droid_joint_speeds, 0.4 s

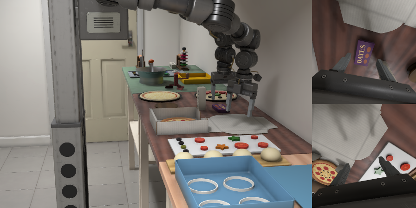R joints 78 5 -111 56 -68 6 99, 567 -114 93, -10 1 -100, 71 -70 -7, 85. L joints 80 13 -122 64 -61 2 60, 579 225 71, -1 12 -99, -100 -10 0, 75. Torso joints 933. Base. Camera 111 -1696 539, 8 97 -25, 100 -8 0

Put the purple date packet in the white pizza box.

[0.00, 0.01, 0.00, 0.01, 0.00, -0.01, 0.01, 0.23, -0.22, -0.13, -0.06, -0.38, 0.12, 0.05, -0.14, 0.35, 0.000, 0.000, 0.000, 0.000]
